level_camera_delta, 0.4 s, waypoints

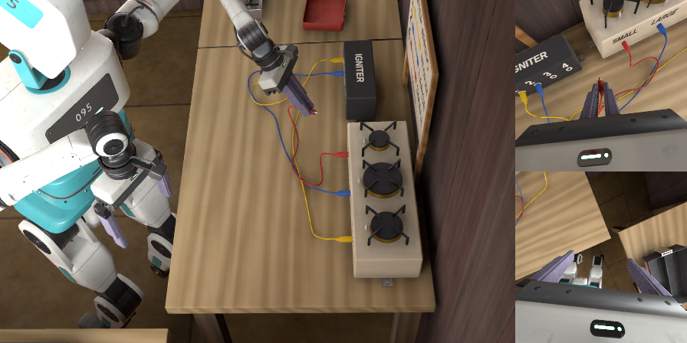R -336 1112 721, 0 100 0, -57 0 -82, 128. L 0 1341 1177, 47 87 -18, -36 0 -93, 12. Base. Camera 1430, -8 80 59, 100 10 0

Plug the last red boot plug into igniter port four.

R500500500 L551520557500463499488 B500500500
